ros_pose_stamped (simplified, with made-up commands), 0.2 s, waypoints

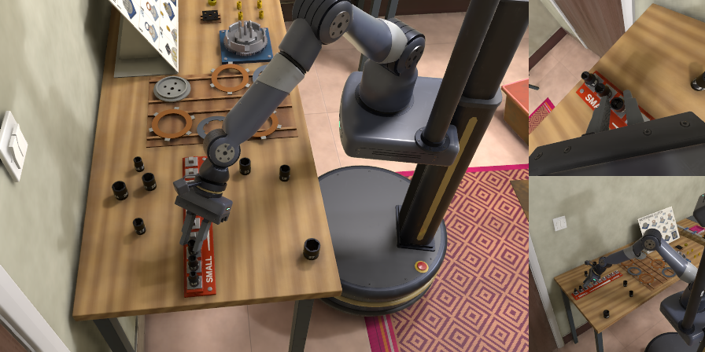R 501 544 59, 24 60 -76, 93 -37 0, 24. Base. Camera 280 1109 1045, 7 -61 -79, -99 -12 1
pose: {position: {x: 0.5009, y: 0.5438, z: 0.0592}, orientation: {x: -0.776, y: -0.527, z: -0.285, w: 0.196}}
gripper: {position: 0.0238}
base: {forward: 0.0000, left: 0.0000, turn_left: 0.000}

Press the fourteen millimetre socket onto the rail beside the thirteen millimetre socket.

pose: {position: {x: 0.5005, y: 0.5439, z: 0.0621}, orientation: {x: -0.776, y: -0.527, z: -0.285, w: 0.195}}
gripper: {position: 0.0328}
base: {forward: -0.0002, left: 0.0000, turn_left: 0.000}
